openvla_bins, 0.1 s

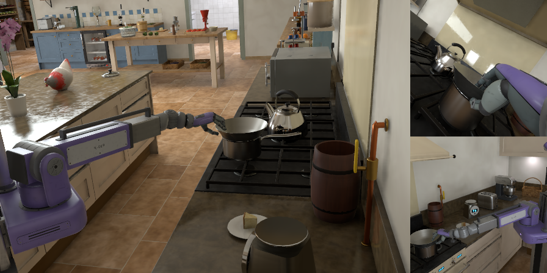R 63 -30 1843, 67 62 41, 72 -68 -16, 24, tips 14 28 122, 21 66 123, 4 68 123, -13 69 119, -28 69 108. Camera 1661, -7 -94 -35

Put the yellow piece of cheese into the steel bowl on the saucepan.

128 128 128 128 128 128 60 128 128 128 128 128 128 128 128 128 128 128 128 128 128 128
